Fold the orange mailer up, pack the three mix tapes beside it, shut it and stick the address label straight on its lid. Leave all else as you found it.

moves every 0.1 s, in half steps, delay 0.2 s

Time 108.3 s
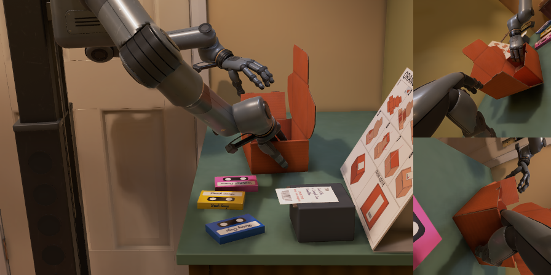C518 R542631593554584511491493599004t517537623i524556624m506557624r486559620e473545506 L529605687547584474449550570096t517513622i529394623m506394624r482395621e410568709

L507556482484506489500i499508501m500512500r501512500
L507580474478508484500t500493500i499506500m500505500r500505500
L510568455476512480500t500497500i500501500r500503500
L512534438478516482500t500490501i500505500m500502500
L514506434483516485500t500498500i500503500m500502500
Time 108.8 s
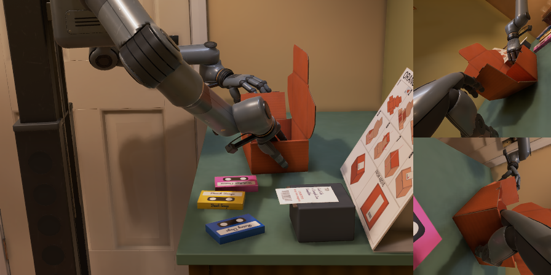C518 R542631593554584511491493599004t517537623i524556624m506557624r486559620e473545506 L530619682553575461458564564078t517501623i528406625m506407624r483407621e414573702

L511496433486516489500
L511494433488516488500
L513494432488514488500t500501500
L514494436494512491500
L514490444503510493500
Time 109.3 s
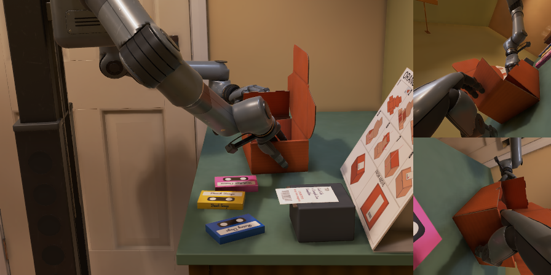C518 R542631593554584511491493599004t517537623i524556624m506557624r486559620e473545506 L533619663556559442477578558073t517498623i528409625m506409624r483408621e423578693

L512488449509508494500
L512488455514506497500
L510488459516506499500e500498510
L510488459518504499500
L510496466524504499500
